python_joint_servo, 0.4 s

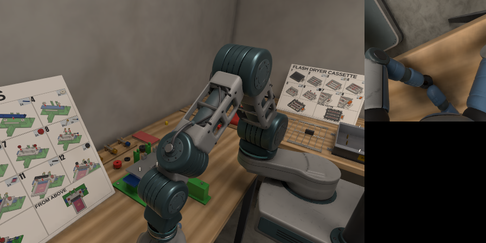R joints -16 -66 35 104 0 41 62, 277 435 -11, 0 0 -100, 94 33 0, 14, tips 0 -16 127, 129 0 133, 0 17 127, -130 0 132. Torso joints 585. Base. Camera 78 683 551, 50 -75 -44, -82 -57 5
arm.servo_j([-0.276, -1.146, 0.607, 1.817, -0.002, 0.716, 1.084])
arm.gripper.move(0.014)
arm.move_thumb(0.000, -0.016, 0.127)
arm.move_index(0.129, 0.000, 0.133)
arm.move_middle(0.000, 0.017, 0.127)
arm.move_ring(-0.130, 0.000, 0.132)
torso.move(0.585)
base.move(0.000, 0.000, 0.000)

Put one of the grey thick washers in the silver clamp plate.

arm.servo_j([-0.241, -1.096, 0.572, 1.775, 0.000, 0.796, 0.901])
arm.gripper.move(0.000)
arm.move_thumb(0.000, -0.014, 0.125)
arm.move_index(0.122, 0.000, 0.140)
arm.move_middle(0.000, 0.013, 0.124)
arm.move_ring(-0.122, 0.000, 0.140)
